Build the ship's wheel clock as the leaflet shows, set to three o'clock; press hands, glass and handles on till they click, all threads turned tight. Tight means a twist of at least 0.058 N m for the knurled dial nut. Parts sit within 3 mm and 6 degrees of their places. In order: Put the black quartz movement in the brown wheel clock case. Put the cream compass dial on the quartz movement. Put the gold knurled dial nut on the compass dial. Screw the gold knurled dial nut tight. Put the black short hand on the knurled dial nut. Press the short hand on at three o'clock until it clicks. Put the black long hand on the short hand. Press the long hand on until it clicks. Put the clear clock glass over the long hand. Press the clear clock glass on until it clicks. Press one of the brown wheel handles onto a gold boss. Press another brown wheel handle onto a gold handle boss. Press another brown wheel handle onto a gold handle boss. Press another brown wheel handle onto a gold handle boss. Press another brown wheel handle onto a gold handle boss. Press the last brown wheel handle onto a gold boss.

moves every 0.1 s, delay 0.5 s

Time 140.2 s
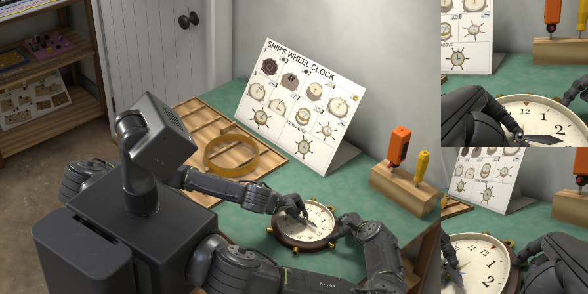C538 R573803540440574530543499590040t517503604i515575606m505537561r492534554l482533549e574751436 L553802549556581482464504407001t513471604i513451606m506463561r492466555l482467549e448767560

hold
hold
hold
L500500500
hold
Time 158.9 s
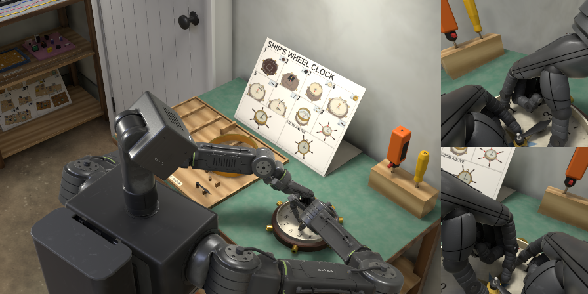C538 R558804548471590533575499566045t514500604i513578606m505537562r492534555l482533550e574748447 L554802550514587452404500472009t512476604i513444605m505463562r491466556l482467550e451756564

Rt495502500
hold
Rt495503500
Rt494503500
hold
Rt494504501i499499501
L500501500500500497500
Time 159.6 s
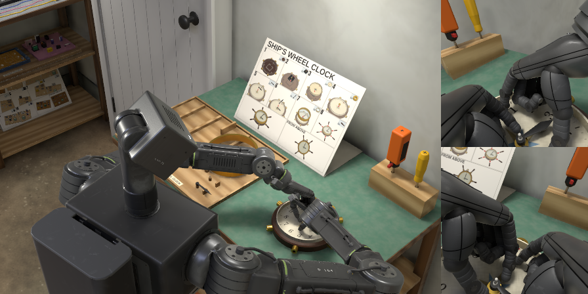C538 R558804548470590533575500567046t514499604i513579605m505537562r492534555l482533550e574748447 L554802551514587452404500472009t512476604i513444605m505463562r491466556l482467550e451756564

L499501500502500492500
Rt495504500i499499500 L498502500503500489500t500496500i500505500
Rt497503500
Rt499502500i500499500 Li500505500
Rm500500499r500500499 Lt500502500i501505500
Ri500498500l500500499 L500500500i501505500
Lt500498500i500503499
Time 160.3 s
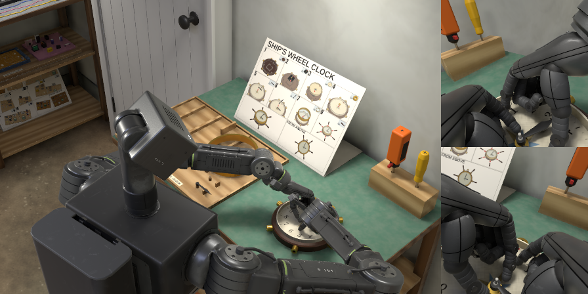C538 R558804548470590533575500567045t514500605i513579606m505537562r492534555l482533550e574748447 L554802551517587453404504472009t512476604i513445605m505463562r491466556l482467550e450757564

Lt501492498i501507497m500500498r500500498l500500499
Li501507497m500500497l501500498
Lt500492498i501508497r500500497
Rt498502500 Lm500500497l501500498
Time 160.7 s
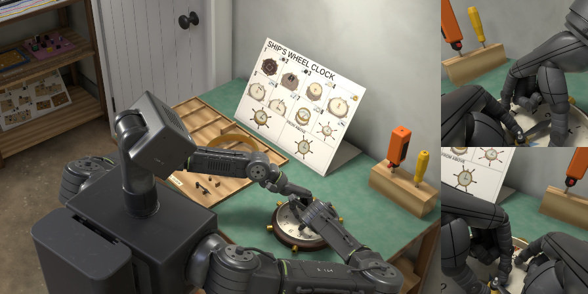C538 R558804548471590533575500567046t514500604i513579605m505537562r492534555l482533550e574748447 L554803551522586455404510472005t513474604i513450606m505463562r491466556l482467550e448758565

Lr500500498l500500498
Li502508497m500500497r500500498l500500498
Lt500493498i502509497r500500498l500500498
Lm500500497r500500498
Lr500500498l500499498
hold
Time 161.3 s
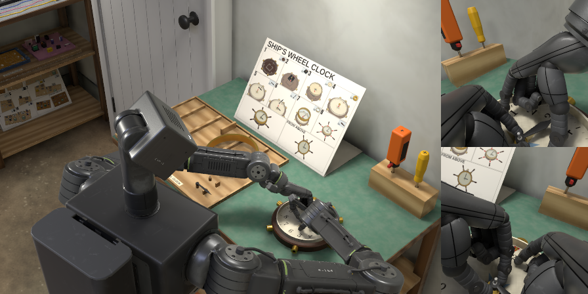C538 R558804548471590533575500567046t515499604i513579605m505537561r492534554l482533549e574748447 L554803550522586455404510472001t513471604i513452605m505463559r492467553l483467547e448758565

Lm500500498r500499498
L499501501
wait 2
Lt500491497i501511496m500499500r500499499l500499499
Lt500484494i502517492
Lt501477490i504524488
Lt502476489i503525486r500499500
L500500500t502476489i502525486
L500500501t502475488i504527485
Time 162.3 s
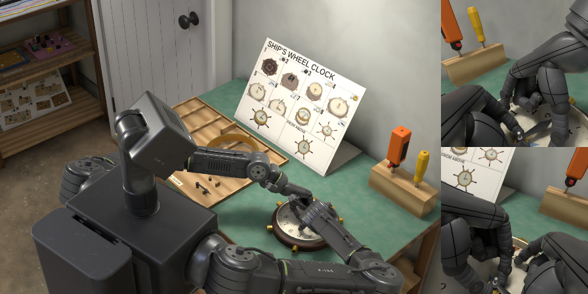C538 R558804548471590533575500567046t515499604i513579605m505537561r492534554l482533549e574748447 L554803550522586455404510472001t514471604i514452605m505463553r492466548l482466544e448758565

L499499502t502474487i505527484
Lt501474487i506527484l500500501
L499498502t502473486i506528483
L499497502t501472485i506529482
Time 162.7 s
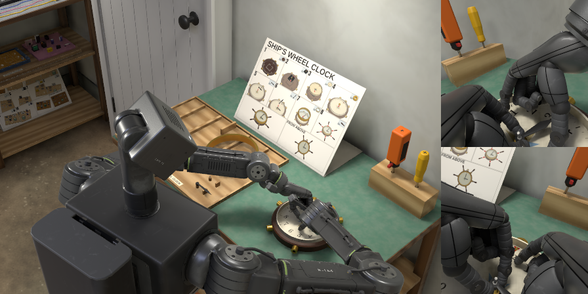C538 R558804548471590533575500567046t515499604i513579605m505537561r492534554l482533549e574748447 L554803550522586455404510472000t514470603i514453605m505462553r492465548l482465543e448758565

Lt502471484i507529481
L499496503t502470483i507530480l500500499
hold
Lt502469482i507531479r500499499
Lt501475485i506527481m500500499
hold
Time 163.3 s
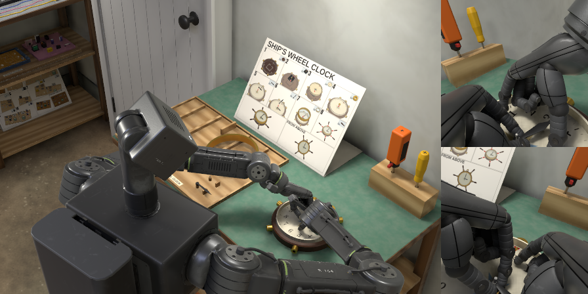C538 R558804548471590533575500567046t515499604i514579605m505537561r492534554l482533549e574748447 L554802550522586455404510472000t515469603i514454604m505462553r492464548l482465544e448758565

Lt497504503i500497501m500501509r500503508l501502507
Lt498491497i502511495m500501508r500503507l501502506
L500500501t495502501i499500500m500501508r500502507l501502506
Lt497487495i502515493m500500501r500500501l500500501
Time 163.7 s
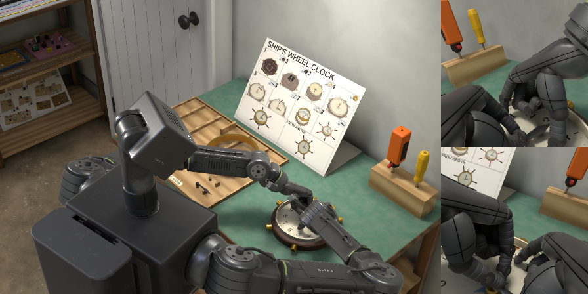C538 R558804548471590534575499567045t517500604i514580605m505537561r492534554l482533549e574748447 L554801550522586455404510472000t516461601i515459603m505462553r492464547l481465543e448758565

Lt499475486i505526483m500500497r500500498l500500498
L499502500t501471482i507528480m500500497
Li505528480m500500497r500500498
Lm500500497r500500498l501500499
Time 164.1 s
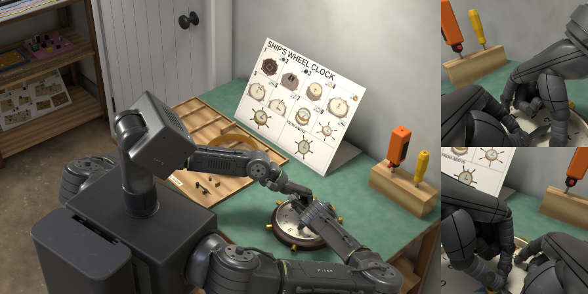C538 R558804548471590534575499567045t517500604i514580605m505537561r492534554l482533549e574748447 L554801551522586455404510472000t518463602i515456604m505463560r492466553l482467548e448758565

Lt499476485i505523484m500500499
Lt496492495i502509495m500500502r500500501l500500501
Lt494509500i498492501m500499503r500499503
Lt494515502i497486503m500500505r500500503
Li497487503r499500503l500500501
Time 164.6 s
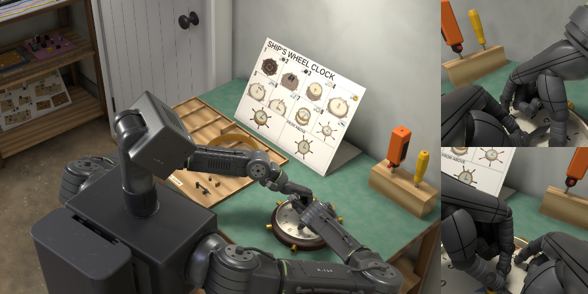C538 R558804548471590534575499567045t517500604i514580605m505537561r492534554l482533549e574748447 L554801550522586455404510472000t519462603i514458603m505463558r492467552l482467547e448758565

Lt497509502i498490502l500500501
Li499497500r500500501l500500501
Lt499500500l500500501
L501500498498500502500l500500501
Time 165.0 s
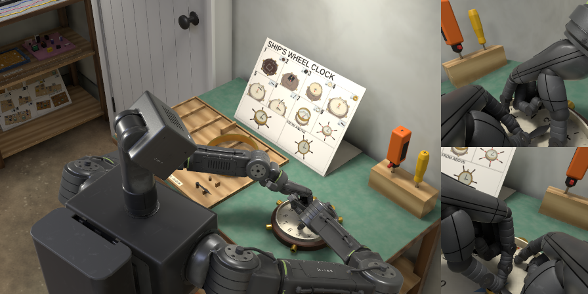C538 R558804548471590534575499567045t517500604i514580605m505537561r492534554l482533549e574748447 L554801550522586455404510472000t517466602i515456603m505463559r492466553l482467548e448758565

L502500496495501504500
L503501495493501506500t500499500
L503502495494501506500
L502504496496500504500
L501505497
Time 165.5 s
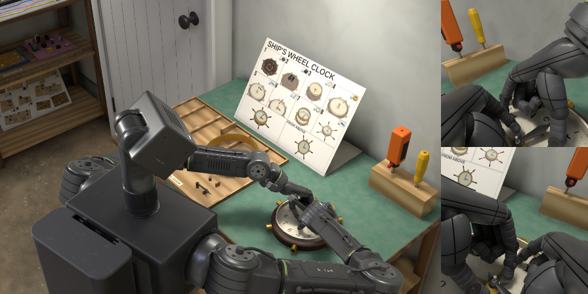C538 R558804548471590534575499566046t517500604i514579605m505537561r492534554l482533549e574748447 L554802550522586455404510472011t513477604i512444606m505463562r492466555l482467549e448758565

L500506498499500501500
hold
hold
hold
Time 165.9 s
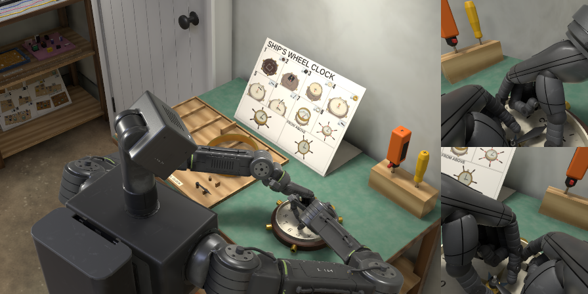C538 R558804548471590534575499566046t517500604i514579605m505537561r492534554l482533549e574748447 L555802549517585450404504473010t513476604i512444606m505463562r492466555l482467550e450758564

L499502500500500500500i500501500
L499502500501500497500t500499500
L498502499501500495500i500504500
Lt500496500i501506500
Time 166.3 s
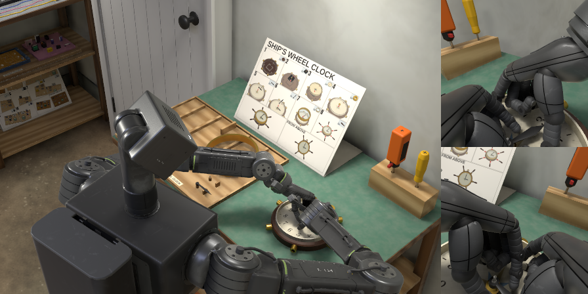C538 R558804548471590534575499566046t517500604i514579605m505537561r492534554l482533549e574748447 L555803548516584448404501473009t513476604i512444606m505463562r492466555l482467550e451758563

L498502499501500497500i501507500
Li501507500
Lt499497500i501507499
L500501500t498497500i500506499
Lt498496500i500503499
